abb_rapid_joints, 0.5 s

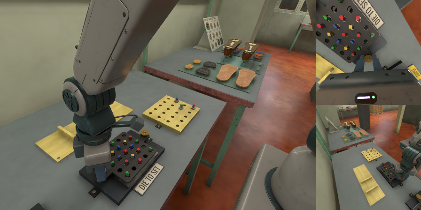R joints -49 37 -26 116 29 33 125, 460 211 59, 0 0 -100, -84 54 0, 23. Torso joints 546. Base. Camera 208 360 448, 48 -69 -55, -78 -62 9
MoveAbsJ [-49.0,37.4,-26.3,115.9,29.4,33.1,125.2], vmax, fine, tool0;
g_MoveTo 23.2;
Set_torso [545.9];
Set_base [0.0,0.0,0.0];

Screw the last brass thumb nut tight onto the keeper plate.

MoveAbsJ [-49.1,37.4,-26.2,116.0,29.3,33.1,125.3], vmax, fine, tool0;
g_MoveTo 33.2;
Set_base [-0.1,0.0,0.0];
